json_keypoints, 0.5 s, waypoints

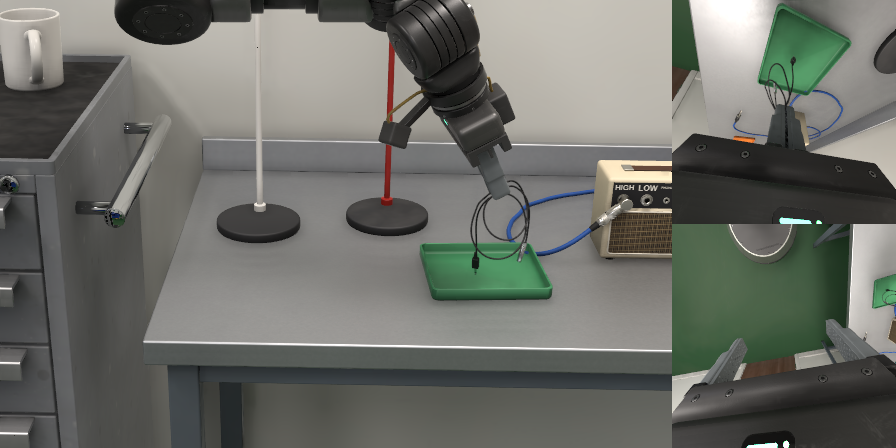R 451 72 468, 0 0 -100, 0 100 0, 110. L 573 524 132, 40 24 -88, -24 96 15, 1. Camera 402 -658 579, -1 92 -39, 100 1 1
{"right": {"points": [451.4, 72.1, 588.2, 451.5, 7.1, 468.2, 451.3, 137.1, 468.1]}, "left": {"points": [525.0, 494.7, 237.6, 570.9, 533.9, 133.3, 575.9, 513.8, 130.1]}}

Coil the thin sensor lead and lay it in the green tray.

{"right": {"points": [450.7, 72.7, 588.3, 450.7, 7.6, 468.3, 450.6, 137.6, 468.3]}, "left": {"points": [518.1, 533.0, 179.6, 564.0, 571.6, 75.2, 568.8, 552.5, 72.2]}}
